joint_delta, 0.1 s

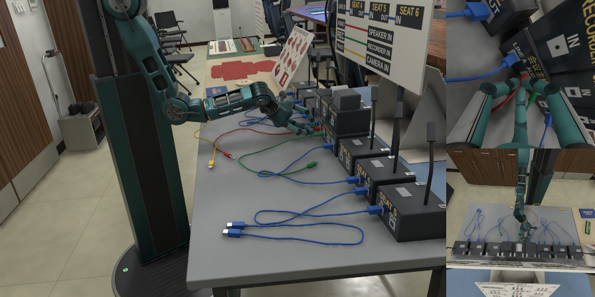R joints -60 10 92 37 -73 38, 285 491 36, 38 74 -55, 90 -16 42, 5, tips 0 -11 153, 9 5 152, -10 6 153. Torso joints 648. Base. Camera 1131 -271 508, -81 40 -43, 49 87 -10

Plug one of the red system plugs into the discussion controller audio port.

R500500501500501500506t500495499i505503500m497502499 B500500500
